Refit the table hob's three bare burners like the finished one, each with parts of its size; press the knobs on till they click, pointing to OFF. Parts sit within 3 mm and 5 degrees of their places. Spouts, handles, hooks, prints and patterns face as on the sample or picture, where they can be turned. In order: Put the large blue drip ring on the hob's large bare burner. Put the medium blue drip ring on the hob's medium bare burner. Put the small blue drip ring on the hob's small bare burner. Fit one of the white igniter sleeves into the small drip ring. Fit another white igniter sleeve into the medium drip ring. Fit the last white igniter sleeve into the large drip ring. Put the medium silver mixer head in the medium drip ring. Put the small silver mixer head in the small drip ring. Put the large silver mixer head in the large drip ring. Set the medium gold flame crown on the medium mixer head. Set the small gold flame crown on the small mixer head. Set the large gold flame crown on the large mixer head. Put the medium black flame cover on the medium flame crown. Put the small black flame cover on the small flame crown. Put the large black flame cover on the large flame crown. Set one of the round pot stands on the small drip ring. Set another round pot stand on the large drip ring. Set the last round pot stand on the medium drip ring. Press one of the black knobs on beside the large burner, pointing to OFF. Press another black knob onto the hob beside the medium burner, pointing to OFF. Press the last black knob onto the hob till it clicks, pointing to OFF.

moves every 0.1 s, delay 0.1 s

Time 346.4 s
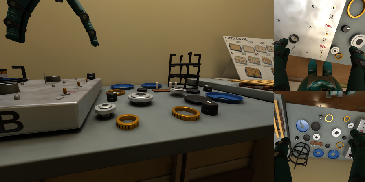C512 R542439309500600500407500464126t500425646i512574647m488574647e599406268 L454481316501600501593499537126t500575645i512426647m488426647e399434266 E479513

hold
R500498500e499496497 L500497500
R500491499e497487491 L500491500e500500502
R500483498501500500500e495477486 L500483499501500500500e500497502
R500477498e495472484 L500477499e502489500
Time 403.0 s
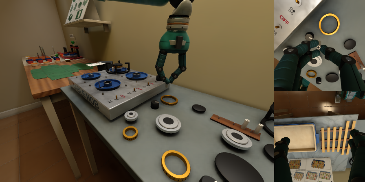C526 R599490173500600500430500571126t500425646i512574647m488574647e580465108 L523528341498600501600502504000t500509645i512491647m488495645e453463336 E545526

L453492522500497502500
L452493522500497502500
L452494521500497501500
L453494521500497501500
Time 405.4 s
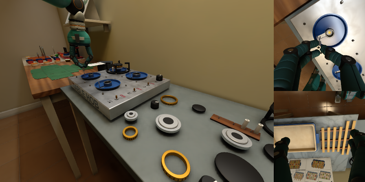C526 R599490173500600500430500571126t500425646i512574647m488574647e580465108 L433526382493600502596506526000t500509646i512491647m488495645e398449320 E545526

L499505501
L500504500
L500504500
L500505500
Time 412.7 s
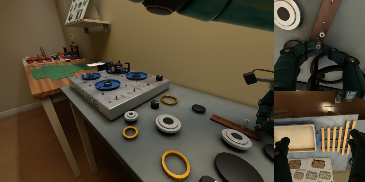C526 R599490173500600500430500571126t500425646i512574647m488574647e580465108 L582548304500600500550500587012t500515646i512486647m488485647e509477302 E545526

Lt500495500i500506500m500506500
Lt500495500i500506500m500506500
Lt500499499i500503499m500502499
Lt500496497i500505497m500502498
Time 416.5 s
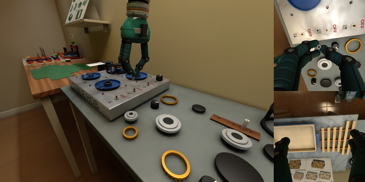C526 R599490173500600501430500571126t500425646i512574647m488574647e580465108 L493521339493600503585504553000t500509645i512491647m488495645e423453333 E545526

L450499520500508502500
L451501519500508502500
L454504518499507502500
L466511514499507502500
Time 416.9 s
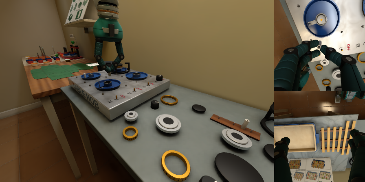C526 R599490173500600501430500571126t500425646i512574647m488574647e580465108 L471521347491600503590507543000t500510645i512491647m488495645e406449325 E545526

L479516508500506501500
L490512504500504500500
hold
hold
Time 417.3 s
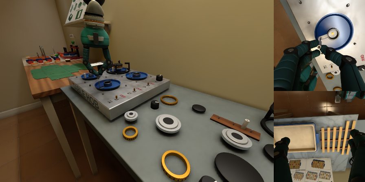C526 R599490173500600500430500571126t500425646i512574647m488574647e580465108 L461526352490599503593508535000t500510645i512491647m488495645e400448322 E545526

hold
hold
L500502500500500499500
L500504499500500497500
L500505499
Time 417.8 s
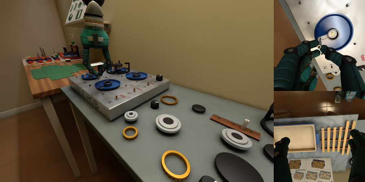C526 R599490173500600500430500571126t500425646i512574647m488574647e580465108 L461526352491600503594507534000t500510645i512491647m488495645e400448322 E545526

L500505500
L500505500
L500504500
L500505500
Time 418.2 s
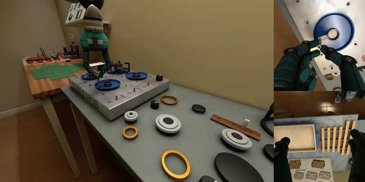C526 R599490173500600500430500571126t500425646i512574647m488574647e580465108 L461528352493600503594506535000t500510645i512491647m488495645e400448321 E545526

L500507500
L500509500
L500511500
L500512500
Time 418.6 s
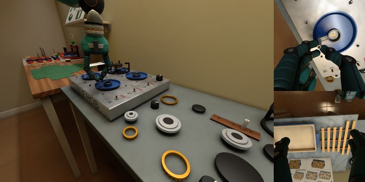C526 R599490173500600500430500571126t500425646i512574647m488574647e580465108 L461532352493600503594506535000t500510645i512491647m488495645e400449322 E545526

L500511500
L500509500
L500506500
hold
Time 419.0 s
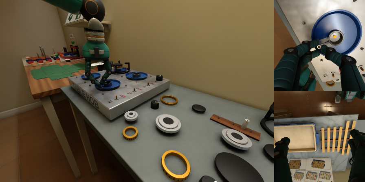C526 R599490173500600500430500571126t500425646i512574647m488574647e580465108 L461536352493600503594506535000t500510645i512491647m488495645e401450323 E545526

hold
Lt500497499i500505498
L500499500t500499500i500502499
Lt500501500i500499500m500499500
Lt500502500i500498500m500497500
Lt500503500i500497500m500496500
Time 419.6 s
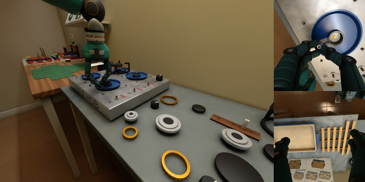C526 R599490173500600500430500571126t500425646i512574647m488574647e580465108 L461536352493600503594506535001t500511646i512490647m488495645e401450323 E545526

L500499500t500504500i500496500m500495500
Lt500508500i500492500m500490501
L500499500m500490501
L500497500i500495499
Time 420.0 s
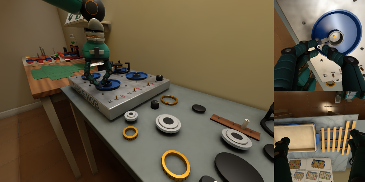C526 R599490173500600500430500571126t500425646i512574647m488574647e580465108 L461536352493600503594506535011t500515646i512486647m488489645e401450323 E545526

L500493500m500496501
L503483499
L509476497
L521478492500499500500
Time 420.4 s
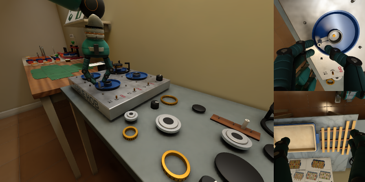C526 R599490173500600500430500571126t500425646i512574647m488574647e580465108 L461532351493600503594506535021t500520646i512481646m488482646e400449322 E545526

L535485487500499499500e519502512
L545492483
L551497481499499499500
L553500480
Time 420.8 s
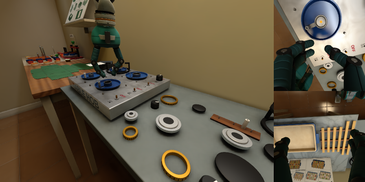C526 R599490173500600500430500571126t500425646i512574647m488574647e580465108 L475525346494600503593505535022t500520646i512481646m488482647e408450327 E545526

L553501481500499499500
L553501481500499499500
L553502481500499499500e549509510
L553503480500499499500
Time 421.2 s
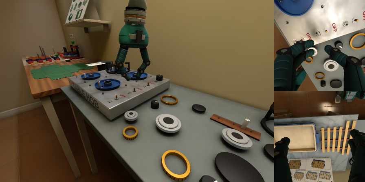C526 R599490173500600500430500571126t500425646i512574647m488574647e580465108 L498525338495600502593504537022t500520646i512481646m488482647e427456334 E545526

L552503480500499499500
L552506480500499499500
L553505481500499498500
L552506481
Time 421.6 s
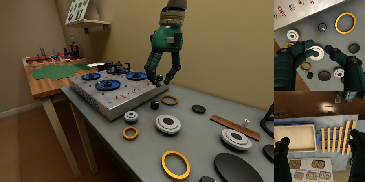C526 R599490173500600500430500571126t500425646i512574647m488574647e580465108 L521527329496600502592503538022t500520646i512481646m488482647e449461336 E545526

L552507480500499499500
L552508480500498499500
L552508481
L552509481500499498500
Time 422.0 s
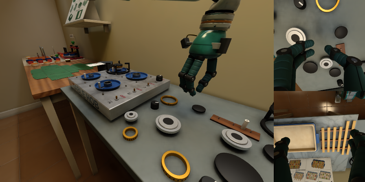C526 R599490173500600500430500571126t500425646i512574647m488574647e580465108 L544530320497600501592503540022t500520646i512481646m488482647e472465331 E545526

L552510481
L550511481500499498500
L547514482
L535518487500499498500
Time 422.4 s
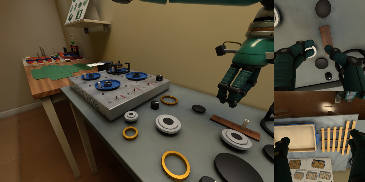C526 R599490173500600500430500571126t500425646i512574647m488574647e580465108 L566534312498600500591501541022t500520646i512481646m488482647e493469319 E545526

L521520493
L509514498
hold
hold
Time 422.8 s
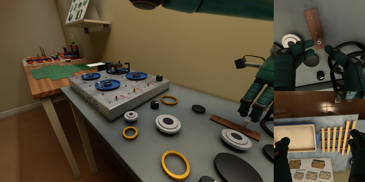C526 R599490173500600500430500571126t500425646i512574647m488574647e580465108 L577542308499600500591501542022t500520646i512481646m488482647e503474309 E545526

hold
L500505500
L500509500
L500512500
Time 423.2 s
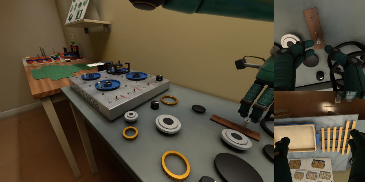C526 R599490173500600500430500571126t500425646i512574647m488574647e580465108 L577542308500600500591500542022t500520646i512481646m488482647e503474309 E545526

L500512500
L500510499
L501507499
hold
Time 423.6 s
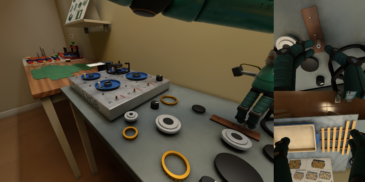C526 R599490173500600500430500571126t500425646i512574647m488574647e580465108 L577547308500600500591500542022t500520646i512481646m488482647e503477309 E545526

hold
hold
hold
L499500501t500496500i500504500m500504500
Lt500495500m500505500
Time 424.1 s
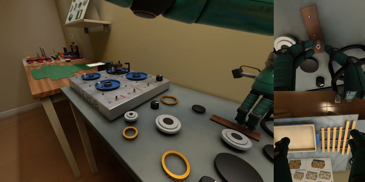C526 R599490173500600500430500571126t500425646i512574647m488574647e580465108 L577548308500600500591500542021t500520646i512481646m488482647e503477308 E545526

L499500500t500495500i500504500m500505500
Lt500495500i500504500m500505500
Lt500495500i500504500m500505500
Lt500495500i500504500m500505500
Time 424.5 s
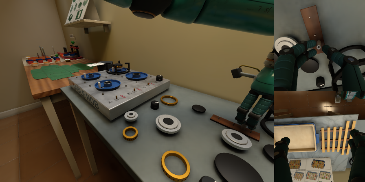C526 R599490173500600500430500571126t500425646i512574647m488574647e580465108 L577548308500600500591500542010t500513646i512486646m488488647e503477309 E545526

Lt500495500i500505500m500505500
Lt500495500i500505500m500505500
Lt500499500i500501500m500501500
Lt500497498i500502499m500502499
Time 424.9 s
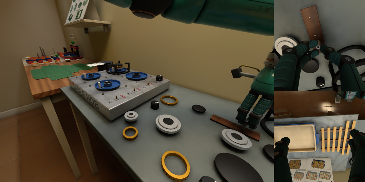C526 R599490173500600500430500571126t500425646i512574647m488574647e580465108 L577548308500600500591500542001t500509646i512489647m488493647e503477309 E545526

L500500500t500496497i500503498m500502498
Lt500495498i500505498m500503499
hold
hold
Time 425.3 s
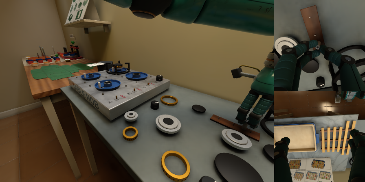C526 R599490173500600500430500571126t500425646i512574647m488574647e580465108 L577548308500600500591500542000t500507645i512489647m488495646e503477309 E545526

L498487502i500506498
L495474505
L487470512t500498500i500505499
L477476519500499501500t500498500i500502500
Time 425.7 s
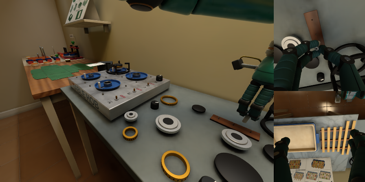C526 R599490173500600501430500571126t500425646i512574647m488574647e580465108 L575541310500600500591500542000t500506645i512491646m488496646e502474311 E545526

L469481527500499502500t500498499
L464484532500500502500t500497499
L462487533i500503499m500501500
L461487533500500502500
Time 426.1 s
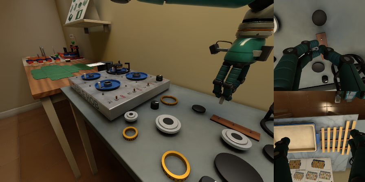C526 R599490173500600500430500571126t500425646i512574647m488574647e580465108 L561533322499600501590501543000t500506645i512491647m488496646e490469321 E545526

L461488533
L462489534500500502500t500497499
L461490534
L461490534500500502500
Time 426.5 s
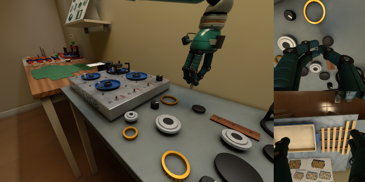C526 R599490173500600501430500571126t500425646i512574647m488574647e580465108 L544527336496600501590503543000t500506645i512491647m488496646e474465330 E545526

L461491534
L461492534500500501500
L461493534500500502500
L461494534e472491504
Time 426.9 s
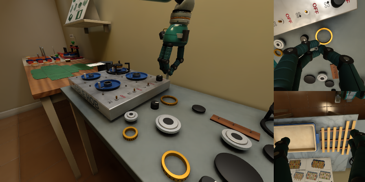C526 R599490173500600501430500571126t500425646i512574647m488574647e580465108 L527524351495600501590504543000t500506645i512491647m488496646e459462335 E545526

L461495534500500502500
L461494534
L460496534501500501500
L461497535501500502500
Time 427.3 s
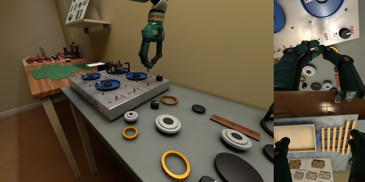C526 R599490173500600500430500571126t500425646i512574647m488574647e580465108 L510521366493600501590506543000t500505645i512491647m488496646e447459336 E545526

L462499534
L465503530
L474510522501500501500i500503499m500502499
L485515514
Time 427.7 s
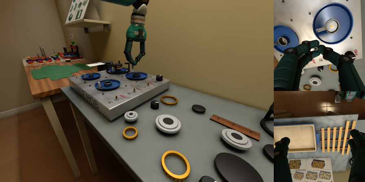C526 R599490173500600500430500571126t500425646i512574647m488574647e580465108 L494522380491600502590507543000t500505645i512492646m488496646e439459336 E545526

L493512506500500501500
hold
hold
hold
L500501502499500496500
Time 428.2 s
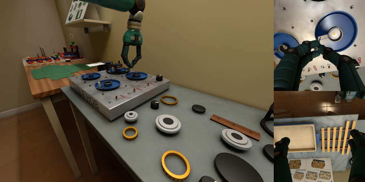C526 R599490173500600500430500571126t500425646i512574647m488574647e580465108 L491525382490599502590508543000t500505645i512493646m488496646e438461336 E545526

L500503504498500492500
L499504505497500490500
L500503503497500490500t500497499
L500503501498500494500
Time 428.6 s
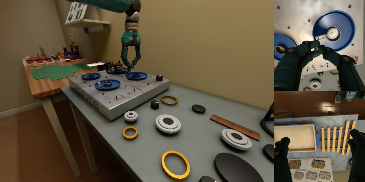C526 R599490173500600500430500571126t500425646i512574647m488574647e580465108 L492526383499600500591501542000t500505645i512493646m488496646e435462336 E545526

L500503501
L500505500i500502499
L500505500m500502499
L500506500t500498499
